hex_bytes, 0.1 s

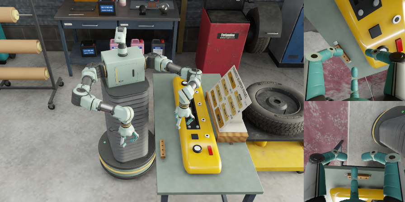R -130 1254 1078, 0 100 0, 41 0 91, 38, tips 0 -27 133, 23 14 133, -23 14 132. L 208 1191 1177, 0 100 0, 100 0 4, 60, tips 0 38 139, 33 -19 140, -33 -19 140. Base. Camera 1382, 1 65 76, 100 -2 0

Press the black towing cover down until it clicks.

8027FB802800800800BB380080080080080080080080080080073D7FA800800800940800800800800800800800800800800800800
